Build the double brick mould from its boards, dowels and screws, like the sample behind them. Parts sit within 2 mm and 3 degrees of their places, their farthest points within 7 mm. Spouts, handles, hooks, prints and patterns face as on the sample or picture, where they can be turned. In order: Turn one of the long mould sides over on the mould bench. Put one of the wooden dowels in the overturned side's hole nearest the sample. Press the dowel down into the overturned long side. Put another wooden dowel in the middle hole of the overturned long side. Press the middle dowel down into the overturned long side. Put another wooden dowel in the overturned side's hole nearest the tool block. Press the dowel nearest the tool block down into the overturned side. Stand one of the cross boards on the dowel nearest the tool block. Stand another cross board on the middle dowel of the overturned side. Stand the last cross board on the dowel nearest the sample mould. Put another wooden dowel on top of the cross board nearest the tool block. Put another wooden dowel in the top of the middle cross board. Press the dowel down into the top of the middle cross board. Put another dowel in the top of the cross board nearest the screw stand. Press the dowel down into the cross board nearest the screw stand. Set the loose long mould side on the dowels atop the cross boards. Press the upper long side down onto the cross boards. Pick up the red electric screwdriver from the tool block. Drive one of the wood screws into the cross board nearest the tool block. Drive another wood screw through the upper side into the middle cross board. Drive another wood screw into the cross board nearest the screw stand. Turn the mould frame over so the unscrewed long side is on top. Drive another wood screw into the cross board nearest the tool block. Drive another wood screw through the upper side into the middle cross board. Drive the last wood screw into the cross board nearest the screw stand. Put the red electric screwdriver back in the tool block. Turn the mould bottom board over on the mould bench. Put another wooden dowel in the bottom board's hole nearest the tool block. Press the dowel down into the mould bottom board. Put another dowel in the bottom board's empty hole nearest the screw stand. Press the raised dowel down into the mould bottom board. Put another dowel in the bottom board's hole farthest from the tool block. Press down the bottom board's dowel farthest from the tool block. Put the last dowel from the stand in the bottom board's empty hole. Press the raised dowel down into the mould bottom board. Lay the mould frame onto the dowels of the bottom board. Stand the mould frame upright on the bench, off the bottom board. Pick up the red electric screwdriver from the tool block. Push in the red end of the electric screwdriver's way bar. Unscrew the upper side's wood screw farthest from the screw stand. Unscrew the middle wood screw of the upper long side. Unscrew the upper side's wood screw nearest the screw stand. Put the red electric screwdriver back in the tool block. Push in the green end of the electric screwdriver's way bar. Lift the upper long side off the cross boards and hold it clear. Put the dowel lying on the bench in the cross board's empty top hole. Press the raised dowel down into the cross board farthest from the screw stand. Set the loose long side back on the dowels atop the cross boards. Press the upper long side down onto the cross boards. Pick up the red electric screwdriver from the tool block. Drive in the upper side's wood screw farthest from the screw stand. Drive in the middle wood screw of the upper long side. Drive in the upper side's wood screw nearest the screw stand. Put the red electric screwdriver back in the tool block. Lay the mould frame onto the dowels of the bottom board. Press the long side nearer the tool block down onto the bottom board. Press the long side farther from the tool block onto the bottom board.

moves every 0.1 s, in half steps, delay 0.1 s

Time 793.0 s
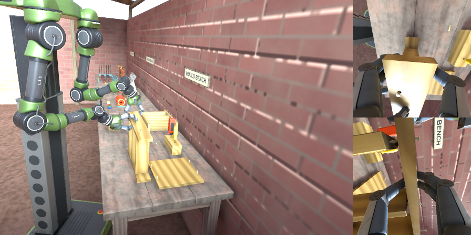C519 R444621574594498533499400494012t500485644i512514646m488514646e342596484 L437625603500600500595500532044t500530643i512469645m488469645e343597623

hold
Rt500529483
hold
hold
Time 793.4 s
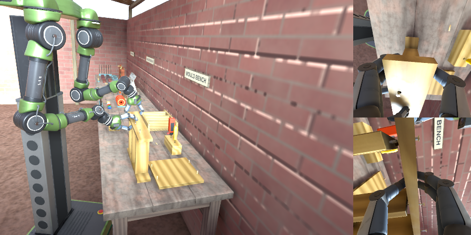C519 R444621574594497533499400494011t500486644i512514646m488514646e342596484 L437624603500600500595500532044t500530643i512469645m488469645e343597623

Lt500471490i500524494m500525493
Lt500486497i500512498m500512498
Lt500501500i500500501m500500501
Lt500501500i500499501m500499501
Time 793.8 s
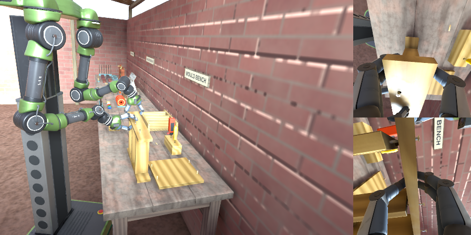C519 R444621574594497533499400494011t500486644i512514646m488514646e342596484 L437624603500600500595500532047t500532643i512468645m488467645e343597623

Lt500502499i500498500m500499500
Lt500502500i500498500m500498500
Lt500508501i500492500m500492500
Lt500519502i500482501m500482500
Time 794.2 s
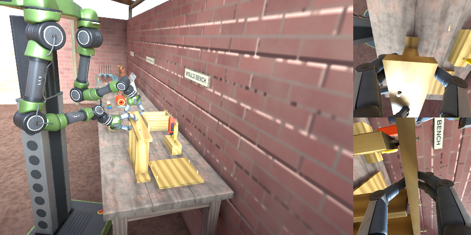C519 R444621574594497533499400494011t500486644i512514646m488514646e342596484 L437624603500600500595500532054t500535643i512465645m488465646e343597623

Lt500523502i500479501m500477500
Lt500515501i500486500m500485500
Li500494500m500494500
hold
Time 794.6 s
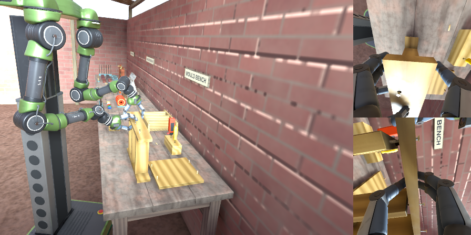C519 R444621574594498533499400494011t500486644i512514646m488514646e342596484 L437624603500600500595500532094t500556645i512445646m488444646e343597623

hold
hold
hold
hold
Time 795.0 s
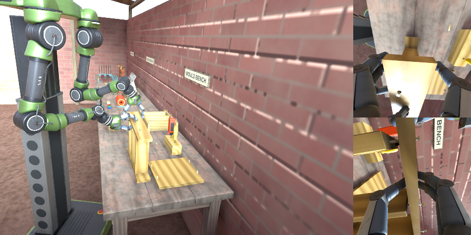C519 R444621574594498533499400494011t500486644i512514646m488514646e342596484 L437624603500600500595500532095t500556645i512445646m488444646e343597623

L494482498
L490464497
L492442496
L496430496
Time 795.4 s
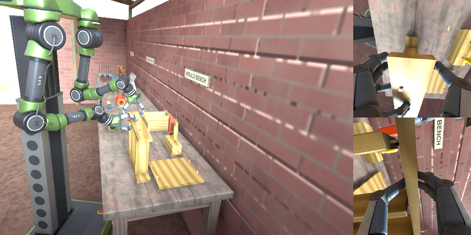C519 R444621574594498533500400494011t500486644i512514646m488514646e342596484 L436621603500600500595500532095t500556645i512445646m488444646e343597623

L507424486
R498498500 L516428473502500502500
L527436456
L533446444502500504500
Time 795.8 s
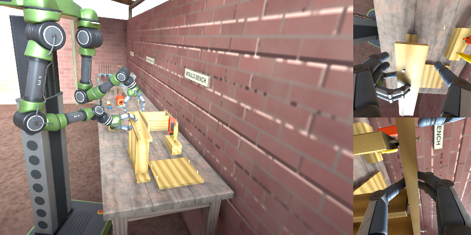C519 R444621574594498533499400494011t500486644i512514646m488514646e342596484 L439607599500600500595500532095t500556645i512445646m488444646e355599619

L534454436502500502500
L536460432504500502500
L534466428
L532472426502500502500
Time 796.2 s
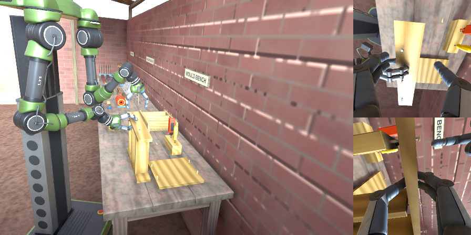C519 R444621574594498533500400494011t500486644i512514646m488514646e343596484 L445600589499600502595500532095t500556645i512445646m488444646e368600614

L528480422502500502500
L523488420
L517500417502500500500
L513510417502498500500
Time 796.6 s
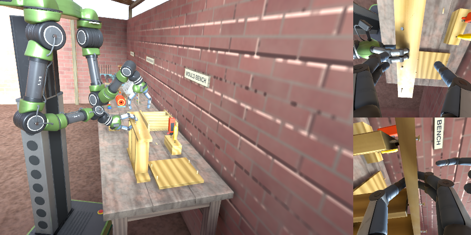C519 R444621574594498533500400494011t500486644i512514646m488514646e343596484 L450597574498600504595501532095t500556645i512445646m488444646e381597604

L507522419502498500500
L502532428502498500500
L499544450
L496552474
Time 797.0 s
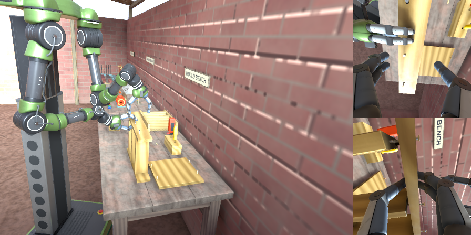C519 R444621574594498533500400494011t500486644i512514646m488514646e342596484 L451602562498600506594500533095t500556645i512445646m488444646e383596599

L498540492
hold
hold
Rt500528484i500473486m500475487
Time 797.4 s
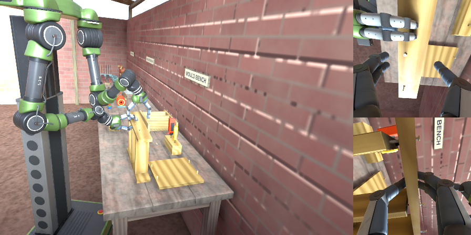C519 R444621574594498533500400494011t500486644i512514646m488514646e342596484 L451608560498600506594500533095t500556645i512445646m488444646e381597600

hold
hold
hold
hold
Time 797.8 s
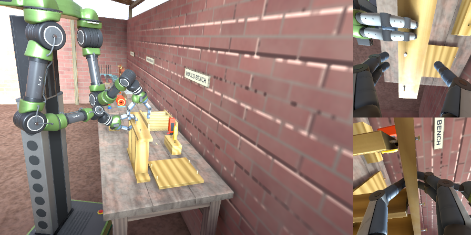C519 R444621574594498533500400494011t500485644i512514646m488514646e343596484 L451608560498600505594500533095t500556645i512445646m488444646e381597600

hold
L496516502500500498500t500496500i500503500m500503500
L496534502t500484501i500512501m500512501
L496548502t500495501i500504501m500504501
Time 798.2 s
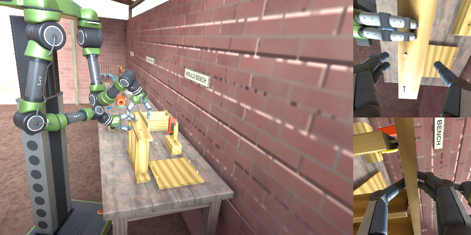C519 R444621574594498533500400494011t500485644i512514646m488514646e343596484 L451609560498600505594500533092t500554645i512446646m488446646e381597601

L498550502498500498500t500482499i500514500m500514500
L498544500t500506499i500497499m500498499
L498536500m500497499
L498520500t500511500
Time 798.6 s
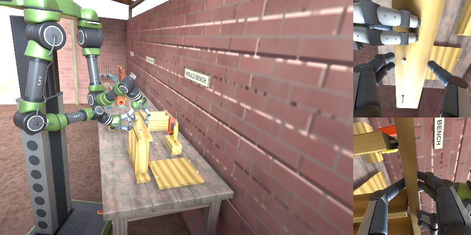C519 R444621574594498533500400494011t500485644i512514646m488514646e343596484 L451618560499600505594499533078t500548645i512452647m488453647e377598604

L498510500
Li500499500
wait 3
Lt500496500i500505500m500505500
Lt500495500i500506500m500506500
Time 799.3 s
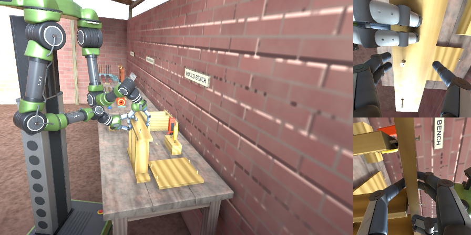C519 R444621574594498533500400494011t500485644i512514646m488514646e343596484 L451620560499600505594499533086t500553646i512449646m488449646e377598605

hold
Lt500495500i500506500m500506500
Lt500495500i500505500m500505500
Lt500495500i500505500m500501500
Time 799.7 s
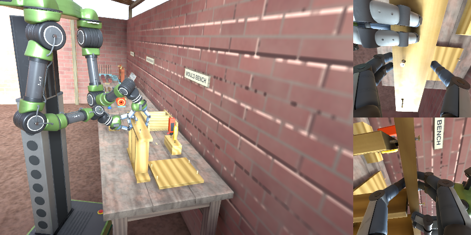C519 R444621574594498533500400494011t500485644i512514646m488514646e342596484 L451620560499600505594499533075t500547646i512455646m488455646e377598605

Lt500495500i500500501
Lt500487499i500510500m500511500
Lt500474495i500522497m500522497
Lt500463490i500532494m500531494
hold
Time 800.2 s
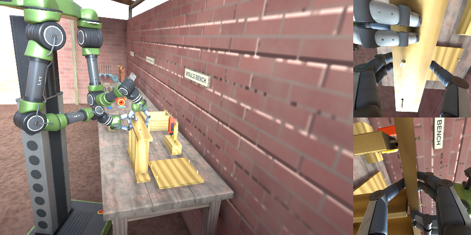C519 R444621574594498533500400494011t500485644i512514646m488514646e342596484 L451620560499600505594499533070t500543645i512456647m488456646e377598605

Lt500463489i500532493m500532493
hold
Lm500532494
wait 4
L496496502
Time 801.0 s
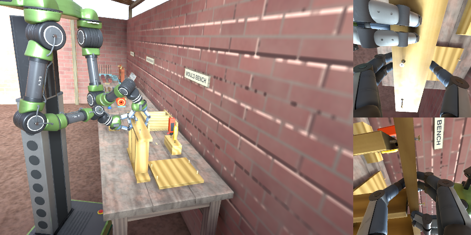C519 R444621574594498533500400494011t500485644i512514646m488514646e342596484 L451620560499600505594500533068t500542645i512457646m488457646e377598605

hold
hold
hold
Rt500522490i500479491m500481491
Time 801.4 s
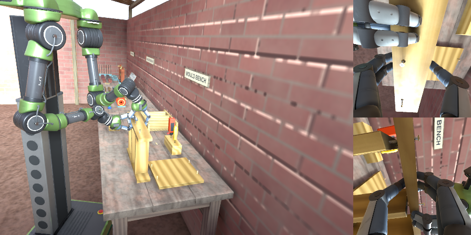C519 R444621574594497533499400494011t500485644i512514646m488514646e343596484 L451620560499600504594499533068t500542645i512457647m488457646e376598605

Rt500508497i500493497m500493497
Rt500499500i500501500m500501500
Rt500498500i500502500m500502500
Rt500497500i500503500m500503500
